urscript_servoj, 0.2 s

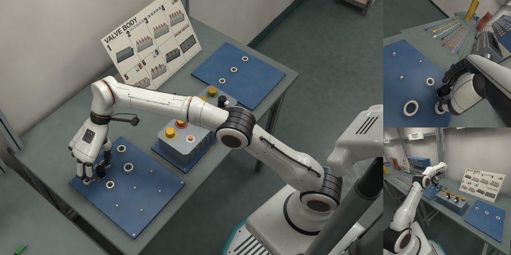R joints -31 50 45 9 93 -110, 607 489 50, 0 0 -100, -30 95 0, 47, tips 22 32 177, 34 100 178, 9 100 177, -14 57 94, -30 56 85. Torso joints 387. Base. Camera -111 679 1224, 45 -38 -81, -64 -77 0
servoj([-0.5442, 0.8793, 0.7815, 0.1555, 1.6249, -1.9195])
rq_move(168)
set_thumb([0.022, 0.032, 0.177])
set_index([0.034, 0.100, 0.178])
set_middle([0.009, 0.100, 0.177])
set_ring([-0.014, 0.057, 0.094])
set_little([-0.030, 0.056, 0.085])
set_torso([0.387])
set_base([0.000, 0.000, 0.0000])

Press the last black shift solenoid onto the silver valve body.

servoj([-0.5445, 0.8752, 0.7928, 0.1614, 1.6149, -1.9205])
set_thumb([0.022, 0.032, 0.176])
set_index([0.034, 0.101, 0.178])
set_middle([0.009, 0.100, 0.178])
set_ring([-0.014, 0.058, 0.094])
set_little([-0.030, 0.056, 0.084])
